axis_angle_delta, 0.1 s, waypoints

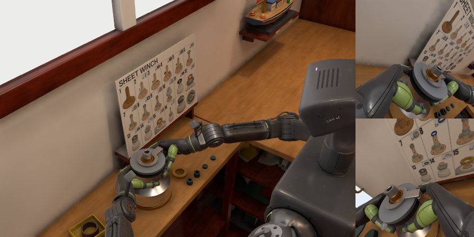R 537 2 104, 10 88 -47, 99 -13 -4, 87, tips 16 -6 124, 23 95 126, 6 96 125, -10 40 59, -22 40 54. L 533 51 104, -9 -91 -40, -100 9 4, 91, tips 14 5 124, 24 -103 125, 6 -101 125, -10 -42 59, -22 -41 53. Base. Camera -53 669 979, 47 -64 -61, -81 -59 0

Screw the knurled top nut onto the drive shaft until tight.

right position: -0.5 -3.5 0.0; rotation: 0.03 0.09 -1.00 0.9; gripper: 8.5; thumb: -0.1 0.3 0.0; index: 0.1 0.1 0.0; middle: 0.1 0.1 0.0; ring: 0.0 0.0 0.4; little: 0.0 0.0 0.4
left position: 0.7 2.4 0.0; rotation: -0.02 -0.12 -0.99 0.8; gripper: 8.8; thumb: 0.0 0.1 0.0; index: 0.0 0.4 0.0; middle: 0.0 0.2 0.0; ring: 0.0 0.1 0.4; little: 0.1 0.1 0.4
base: 0.0 0.0 -0.1
